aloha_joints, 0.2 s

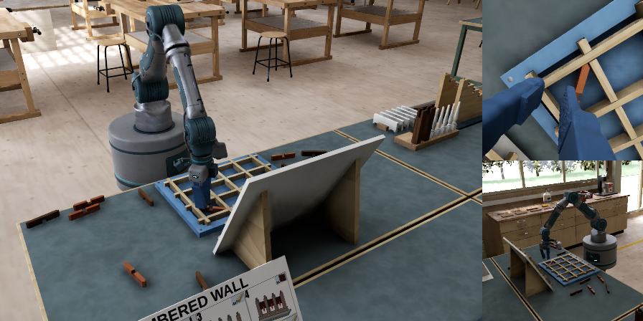R joints 29 39 101 2 40 -49, 516 -266 64, 0 2 -100, -31 95 2, 24. Torso joints 170. Base. Camera 1267 -1145 825, -50 72 -47, 82 57 0
[0.512, 0.675, 1.771, 0.033, 0.705, -0.857, 0.27, 0.170, 0.000, 0.000, 0.000]

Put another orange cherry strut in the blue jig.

[0.597, 0.732, 1.648, 0.031, 0.772, -0.834, 0.27, 0.170, 0.000, 0.000, 0.000]
